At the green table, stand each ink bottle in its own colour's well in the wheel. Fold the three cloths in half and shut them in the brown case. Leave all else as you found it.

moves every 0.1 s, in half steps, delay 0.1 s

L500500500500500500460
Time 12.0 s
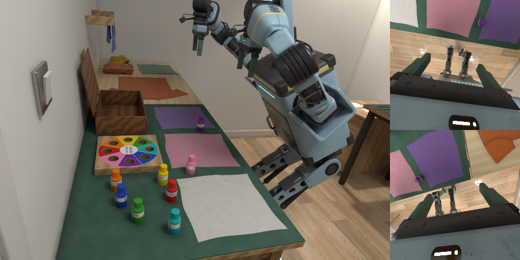C526 R511561584500600499481501598110e544543643 L557560502500600500481500598110e577536433

L494506505500500500460
L487514509500500500460
L474528519500500500464
L463542528
L453552533
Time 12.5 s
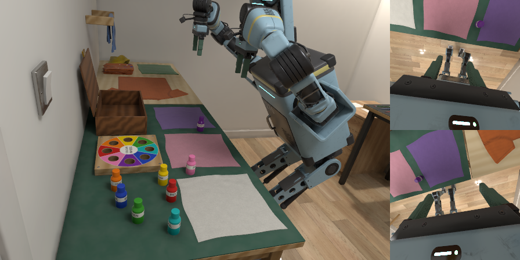C526 R511561584500600499482501598110e544543643 L552566505500600500481500598050e573538436

L448556538
L446560538e467520532
L446560540
L448558540
L448560540
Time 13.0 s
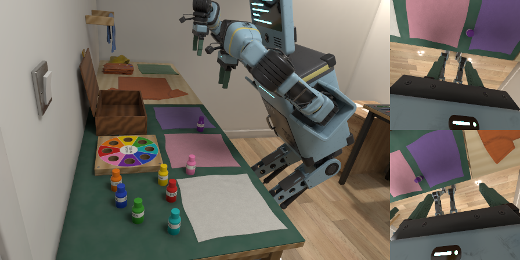C526 R511561584500600499482501598110e544543643 L537582516500600500481500598050e563545445

L448562538
L451568535
L461574528
L470578521e480536518
L479576514e485530512
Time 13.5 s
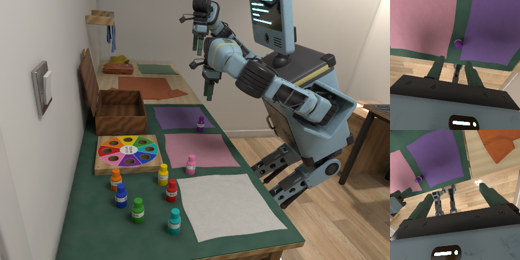C526 R511561584500600499482501598110e544543643 L525601524500600500481500598050e555555453

L491568507
L498552502
L500534500500500500500
L500518500
hold
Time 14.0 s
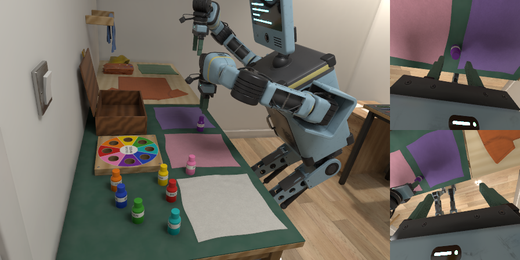C526 R511561584500600499482501598110e544542643 L523614525500600500481500598050e553561454

hold
L500502500
L500512500
L500524500
L498538500
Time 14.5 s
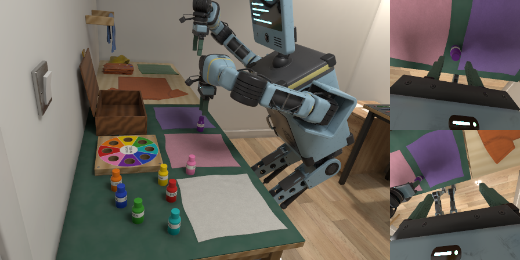C526 R511561584500600499482501598110e544542643 L524617525500600500481500598050e552562454

L498546500
L500540500
L500526500
hold
L500502500
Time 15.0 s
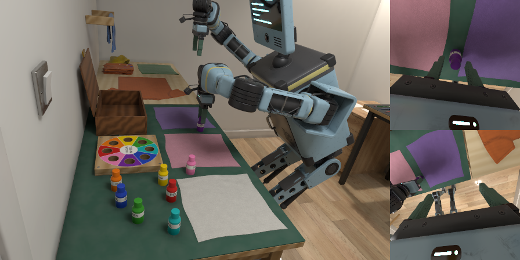C526 R511561584500600499482501598110e544542643 L523625525500600500481500598050e551567453

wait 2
L500500500500500500494
hold
L500500500500500500494
hold
L500500500500500500494
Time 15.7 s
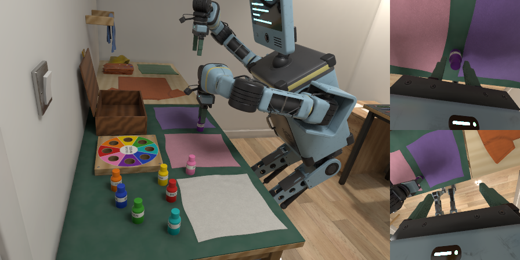C526 R511561584500600499482501598110e544542643 L523625525500600500481500598040e551567453

hold
L500500500500500500494
hold
L500500500500500500494
hold
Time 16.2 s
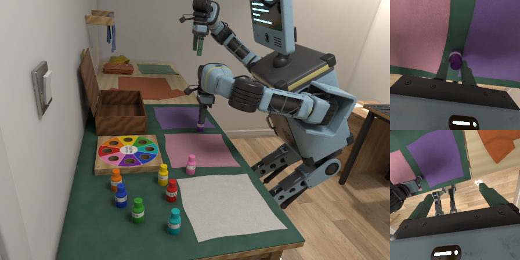C526 R511561584500600499482501598110e544542643 L523625525500600500481500598023e551567453

L500500500500500500494
hold
hold
L500500500500500500504
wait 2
L500486500
L498468500
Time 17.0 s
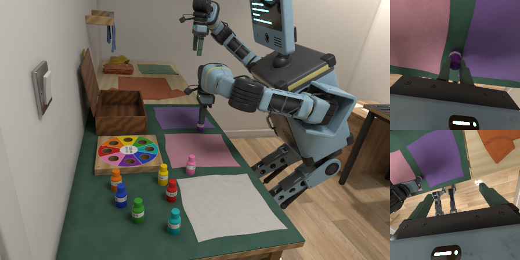C526 R511561584500600499482501598110e544542643 L523625525500600500481500598021e552567453

L498444498
L499426492e512454499
L495420472e518452484
L491426453e521466470
L489448429
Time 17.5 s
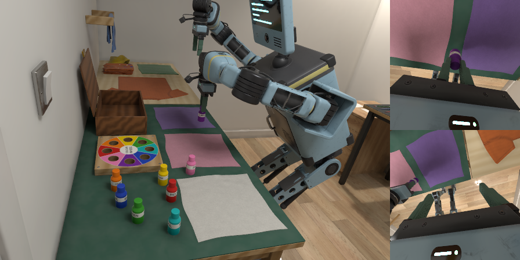C526 R511561584500600499482501598110e544543643 L522607521500600500481500598021e555557450

L485470413
L484486405
L484492403
L484496405
L482496405e535506446
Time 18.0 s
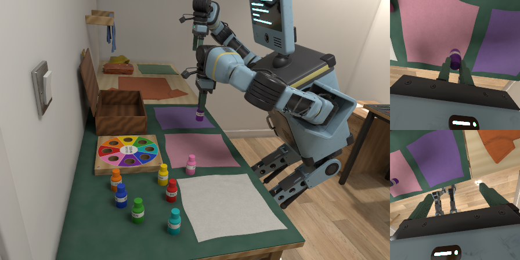C526 R511561584500600499482501598110e544543643 L519601497500600501481499598021e564559433

L482494403e537502450
L484494405
L484496405
L482494407
L485496417
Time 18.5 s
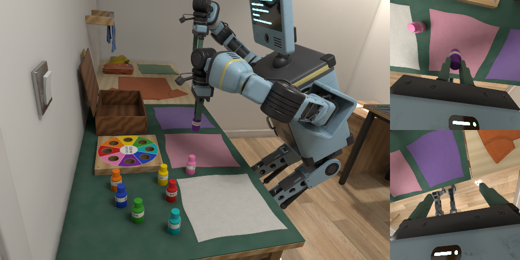C526 R511561584500600499482501598110e544543643 L515600470500600501481499598021e574561421

L489496431
L491496451
L495498470
L497500486
hold
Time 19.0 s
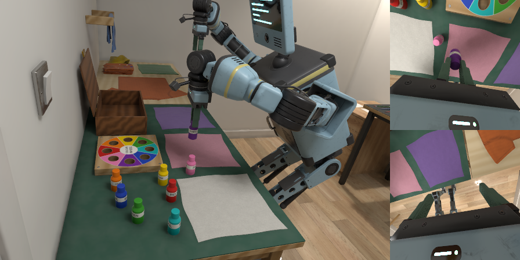C526 R511561584500600499482501598110e544543643 L513599456500600500481500598021e577562417

hold
hold
B503500500
B513500500
L498500500 B528500500
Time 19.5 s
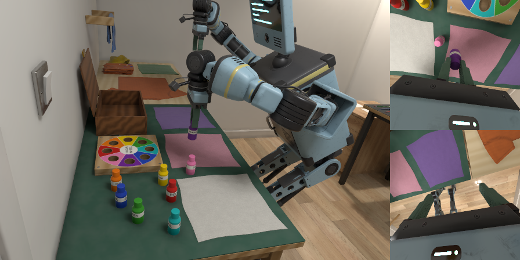C526 R510561584500600499481501598110e542543643 L511598455500600500481500598021e575562417

B541500500
B551500500
B558500500
B560500500
B558500500
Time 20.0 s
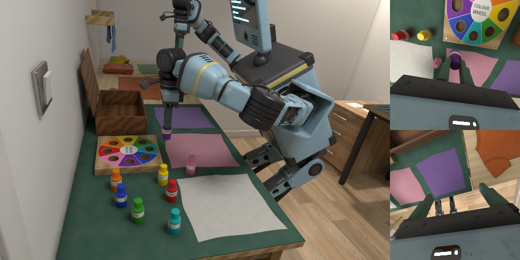C526 R482561579500600499482501598110e515543638 L483599450500600500481500598021e547562411

B553500500
B544500500
B532500500
B518500500
hold
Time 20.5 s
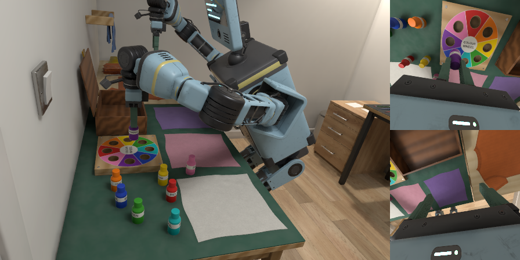C526 R460561574500600500482501598110e493543634 L461599446501600500481500598021e526562407

hold
hold
hold
hold
L500500500
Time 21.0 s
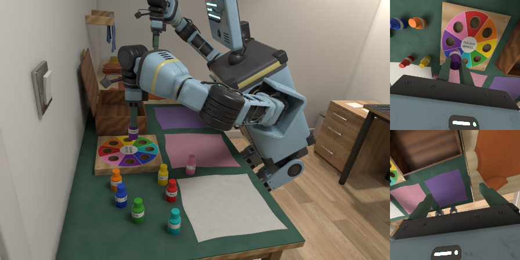C526 R461561575500600499482501598110e494543634 L462599446500600500481500598021e527562407

hold
hold
hold
L497510492
L496522484
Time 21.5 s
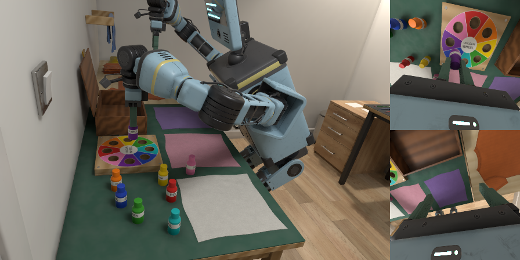C526 R461561575500600499482501598110e494543634 L462600445500600500481500598021e527563407

L494540477
L493554475
L496560480
L497556488
L500540496
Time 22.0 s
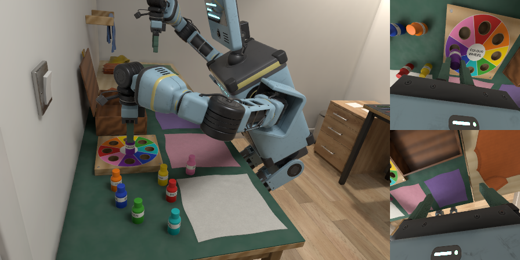C526 R461561575500600499482501598110e494543634 L461614440500600500481500598021e528570404

L500524500
L500512500
hold
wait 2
L500502500
L500506500
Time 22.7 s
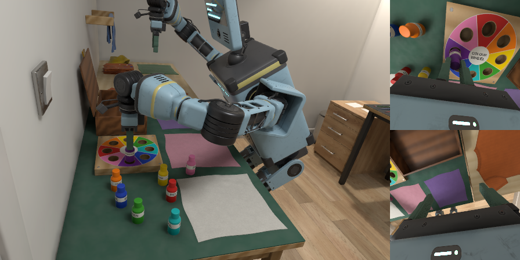C526 R461561575500600499482501598110e494543634 L461617440500600500481500598021e528571404

L500510500
L500512500
L500512500
L500510500
L500510500
